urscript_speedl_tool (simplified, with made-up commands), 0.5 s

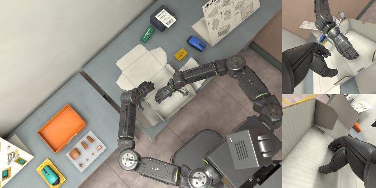R 41 1526 399, -1 100 0, -87 0 -50, 62, tips 13 2 104, 18 77 105, 4 75 104, -10 76 102, -23 78 91. L -56 1392 402, -1 99 14, -77 8 -64, 47, tips 13 -11 104, 18 -69 105, 3 -72 105, -10 -74 102, -23 -60 92. Base. Camera 1540, -6 96 27, 100 7 0

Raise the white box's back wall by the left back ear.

right: speedl(in_tool([0.000, 0.000, 0.000, 0.00, 0.00, 0.00]), a=5)
right: rq_move(71)
right: set_thumb([0.000, -0.002, 0.001])
right: set_index([0.000, 0.000, 0.000])
right: set_middle([0.000, 0.000, 0.000])
right: set_ring([0.000, 0.000, 0.000])
right: set_little([0.000, 0.000, 0.000])
left: speedl(in_tool([-0.048, 0.046, 0.160, -0.08, -0.02, 0.18]), a=5)
left: rq_move(172)
left: set_thumb([0.000, -0.006, 0.000])
left: set_index([0.000, 0.013, 0.000])
left: set_middle([0.000, 0.011, -0.002])
left: set_ring([0.000, 0.022, 0.000])
left: set_little([0.000, 0.003, 0.000])
set_base([0.000, 0.000, 0.000])
